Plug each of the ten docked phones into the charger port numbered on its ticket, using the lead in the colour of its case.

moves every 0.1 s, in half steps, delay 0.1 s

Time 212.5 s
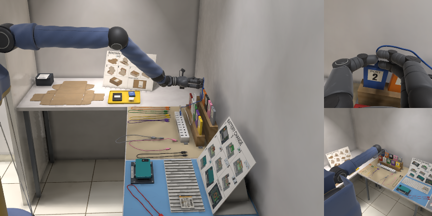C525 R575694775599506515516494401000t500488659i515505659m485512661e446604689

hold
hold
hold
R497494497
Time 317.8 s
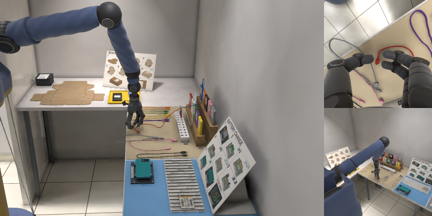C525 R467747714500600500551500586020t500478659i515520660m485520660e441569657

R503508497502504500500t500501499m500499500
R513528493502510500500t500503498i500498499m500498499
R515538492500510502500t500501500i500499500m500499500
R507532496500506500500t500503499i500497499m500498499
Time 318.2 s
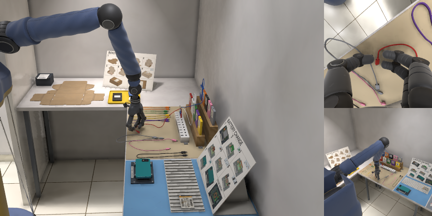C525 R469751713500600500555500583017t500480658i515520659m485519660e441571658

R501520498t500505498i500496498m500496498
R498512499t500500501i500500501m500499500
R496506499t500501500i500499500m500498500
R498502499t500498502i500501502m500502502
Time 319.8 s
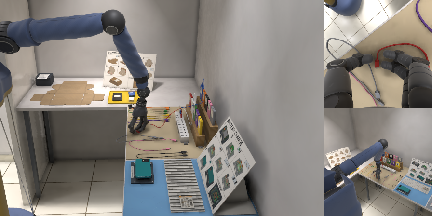C525 R470754713482598493554516582020t500478660i515521662m485519660e444578665

R496500501493500520500
R496506499t500501499
R495504497m500504503
R495502497
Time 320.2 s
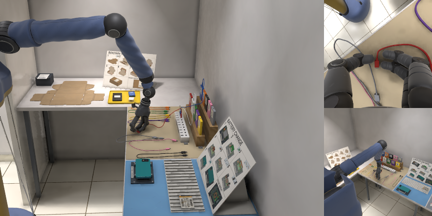C525 R470754713472595489553525581018t500479659i515520660m485518659e445583669

R496502499m500504504
hold
hold
R496502499t500505500i500495500m500497502
R496500499m500496501
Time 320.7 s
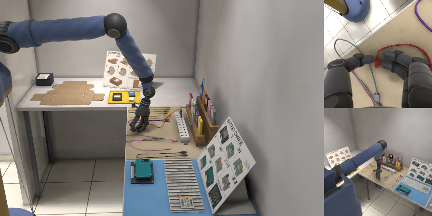C525 R470754713472595489553525581017t500479658i515520660m485518660e445583669

Ri500495500m500495500
R495498497t500503500i500495500m500495500
Rt500503500i500495500m500495500
Rt500504500i500495500m500495500
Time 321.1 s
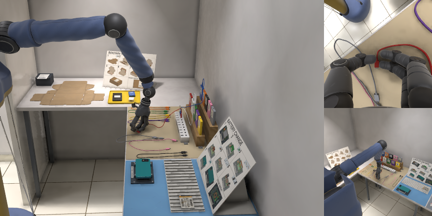C525 R470754713471595489552525581007t500484659i515514660m485513660e445583669

R498498499t500499500i500495500m500500499
Rt500500499i500500499m500499499
Rt500502498i500500499m500498499
R498498499t500506497i500497498m500495498
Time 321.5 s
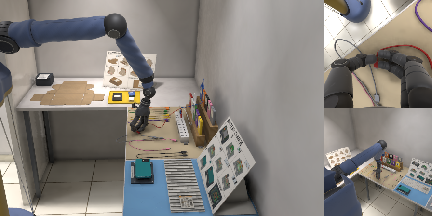C525 R470754713471595489552525581002t500485659i515509660m485511659e445583670

Rt500506497m500495498
Rt500506497
R496500499
Rt500504498i500501500m500496498
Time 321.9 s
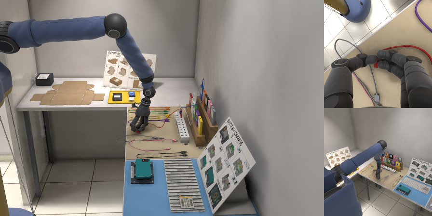C525 R470754713471595489552525581000t500487658i515506658m485510660e445583670

R498498499m500496499
Rm500495498
Rt500505497i500499500
hold
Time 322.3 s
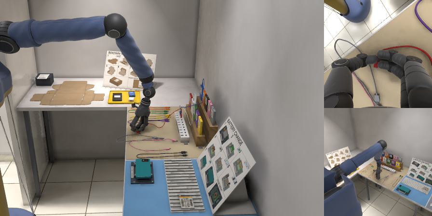C525 R470754713471595489552525581000t500487659i515507658m485510660e445583670

Rt500506496m500494497
hold
Ri500499499
R498494499t500507496i500498499m500493497
R498484499
R498472499500498500500t500506496i500499500
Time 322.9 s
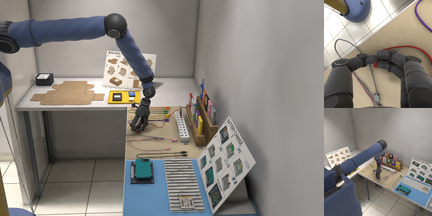C525 R470754713471595489552525581000t500487659i515505657m485511660e445583669

R497458497502494500500t500503498i500502501m500494498
R500444500506482499500t500503498
R505432505516454498500t500504498i500501501
R515428511522428497500t500505497
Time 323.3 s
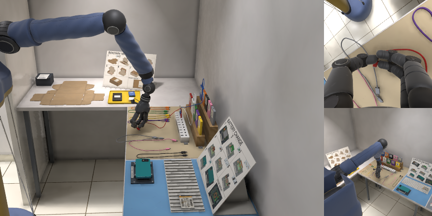C525 R470746713472595489547524585000t500487659i515506658m485510661e444577666

R526436521523416494500t500506497i500499500m500494497
R536450530523414492500t500506496i500498499m500493496
R543464533522412490500t500507496m500492496
R543472535519412487500t500508495i500498499
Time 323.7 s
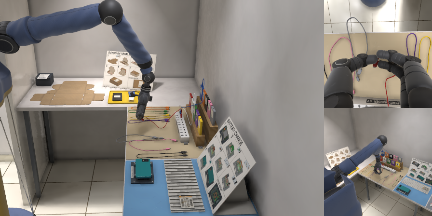C525 R476732718482598492491507599000t500488659i515505658m485510661e441566665

R541472533517412484500
R541472531512414483500
R539472532510414481500i500499500m500491496
R539474532507412478500
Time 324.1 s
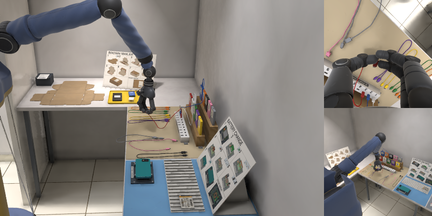C525 R486727726496600496431500572000t500488659i515504657m485511661e439559669

R541474531504412474500e496484515
R539474534501414471500e496486515
R539476532498416467500e495482524
R541474531493418465500e494482528
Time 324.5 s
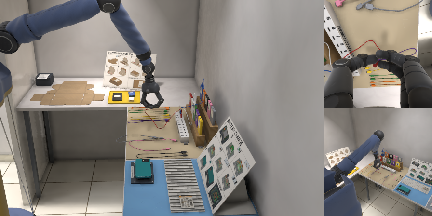C525 R495722734514599502402513515000t500488659i515503658m485511661e437553673

R541474533489418462500
R541474533486420458500
R541474535483424455500
R545474534478428450500
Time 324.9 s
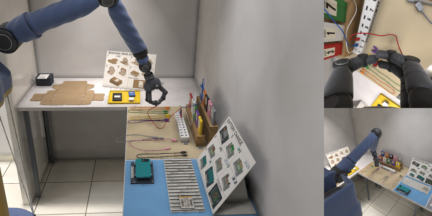C525 R505717742536593510419537454000t500488659i515503658m485511661e435547679

R546474536475432446500
R548472538472438443500
R551472539466444438500
R553472541466450434500
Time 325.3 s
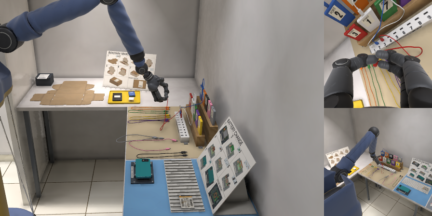C525 R517711751562576520471545416000t500488659i515503658m485511661e435547688

R556472542467458434500
R555472540470468435500
R555474540473476439500
R557476538476482442500e532598507
